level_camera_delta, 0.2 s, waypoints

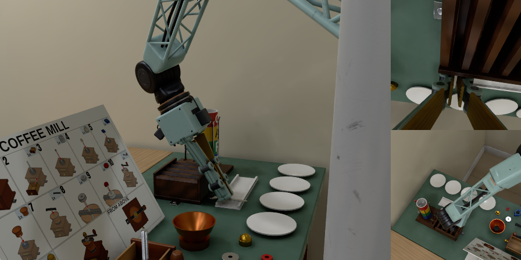R 65 418 1016, 47 86 -17, 34 0 94, 6. Base. Camera 454, 0 25 97, 100 1 0

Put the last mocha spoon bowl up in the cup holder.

R505478501510497502494 B500500500
